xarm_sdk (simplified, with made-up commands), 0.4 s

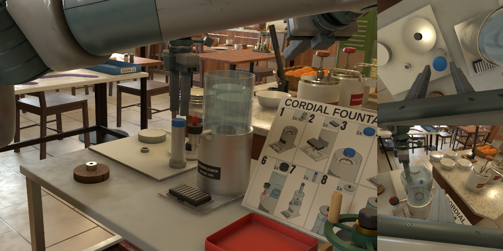R 683 -279 1184, 50 71 -50, 82 -57 0, 0. L 679 64 987, 0 0 -100, -26 -97 0, 49. Base. Camera -161 -775 1290, 69 66 -28, 70 -72 3
right.set_servo_cartesian([683.1, -279.0, 1184.0, 179.5, -60.1, 55.6])
right.set_gripper_position(0)
left.set_servo_cartesian([678.6, 64.5, 987.1, 180.0, 0.1, -14.9])
left.set_gripper_position(324)
base.move(0.0, 0.0, 0.0)

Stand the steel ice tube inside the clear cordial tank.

right.set_servo_cartesian([683.1, -278.9, 1184.0, 179.5, -60.1, 55.6])
left.set_servo_cartesian([678.3, 65.1, 967.7, 180.0, 0.1, -14.9])
left.set_gripper_position(382)
base.move(0.0, 0.1, 0.0)
